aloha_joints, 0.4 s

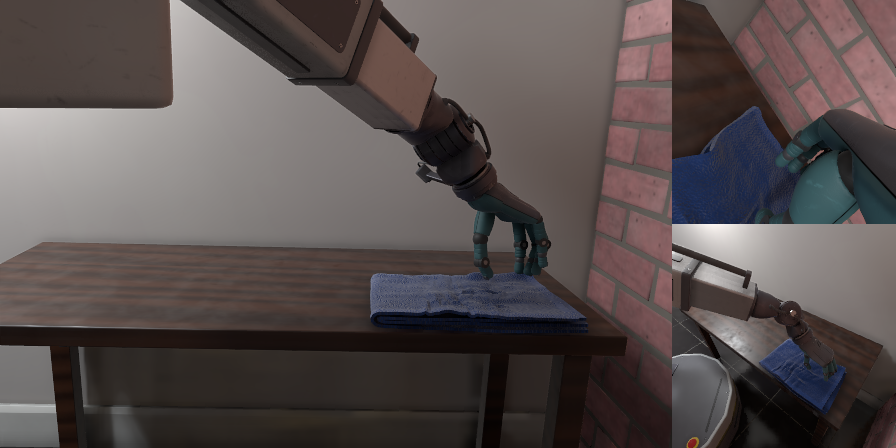R joints -5 64 115 -39 -37 50, 687 -13 63, -2 -15 -99, 93 -37 3, 46, tips 15 15 122, 21 74 123, 4 78 123, -12 79 120, -28 79 107. Torso joints 499. Camera -34 -447 310, 64 74 -23, 76 -65 3
[-0.081, 1.119, 0.115, -0.684, -0.652, 0.873, 0.49, 0.015, 0.015, 0.122, 0.021, 0.074, 0.123, 0.004, 0.078, 0.123, -0.012, 0.079, 0.120, -0.028, 0.079, 0.107, 0.499]

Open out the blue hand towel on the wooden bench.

[-0.033, 1.144, 0.181, -0.713, -0.695, 0.995, 0.29, 0.016, 0.024, 0.121, 0.021, 0.068, 0.122, 0.004, 0.071, 0.122, -0.012, 0.073, 0.120, -0.028, 0.075, 0.108, 0.499]
